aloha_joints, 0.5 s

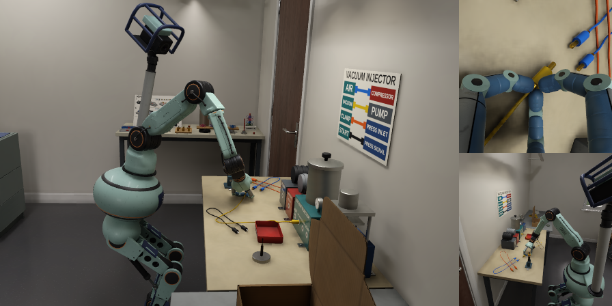R joints 34 36 106 62 55 -86, 447 -132 809, 32 57 -75, 94 -7 34, 7, tips 0 -11 133, 11 6 132, -9 6 133. Torso joints 196. Base. Camera 206 -1767 1439, 9 96 -25, 100 -8 4
[0.598, 0.623, 1.859, 1.090, 0.964, -1.498, 0.05, 0.000, -0.011, 0.133, 0.011, 0.006, 0.132, -0.009, 0.006, 0.133, 0.196, 0.000, 0.000, 0.000]

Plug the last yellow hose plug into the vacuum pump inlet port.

[0.597, 0.619, 1.860, 1.089, 0.965, -1.498, 0.00, 0.000, -0.004, 0.127, 0.005, 0.002, 0.128, 0.000, -0.001, 0.125, 0.196, 0.000, 0.000, 0.000]
